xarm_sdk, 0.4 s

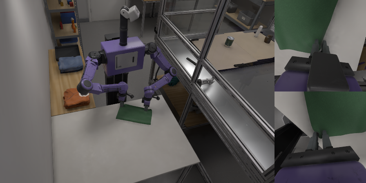R 286 -92 13, 5 -3 -100, 84 -54 6, 19. L 405 88 13, 6 -4 -100, -84 54 -7, 14. Base. Camera 1357 -528 1329, -63 34 -70, 41 91 7
right.set_servo_cartesian([286.1, -92.0, 13.2, 176.8, 0.1, 57.2])
right.set_gripper_position(169)
left.set_servo_cartesian([405.0, 88.1, 13.3, -175.8, -0.1, -122.8])
left.set_gripper_position(130)
base.move(0.0, 0.0, 0.0)

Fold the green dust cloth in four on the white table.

right.set_servo_cartesian([290.0, -95.4, 11.1, 175.9, 0.1, 57.1])
right.set_gripper_position(171)
left.set_servo_cartesian([408.5, 85.8, 12.2, -175.3, 0.0, -122.8])
left.set_gripper_position(117)
base.move(0.2, 0.0, 0.0)
